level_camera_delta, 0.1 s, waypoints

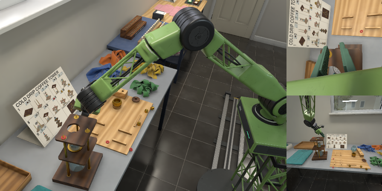R -194 846 896, -24 80 55, 96 28 2, 29. Base. Camera 1189, 7 63 78, 99 -10 0

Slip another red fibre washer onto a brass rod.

R515505518508488500500 B500500500
